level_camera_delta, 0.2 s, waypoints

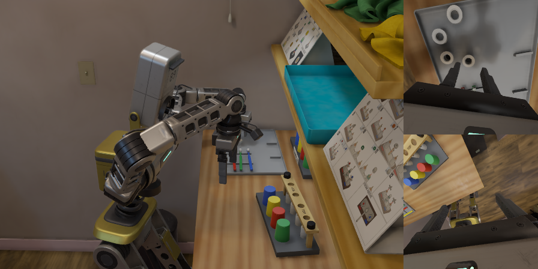R 71 701 1153, 0 100 0, -29 0 -96, 110. L 177 1021 2012, 7 99 15, 92 -1 -39, 48. Base. Camera 1932, 0 46 89, 100 1 0

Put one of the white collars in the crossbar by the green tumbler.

R500500500 L497520511501499500500 B500500500
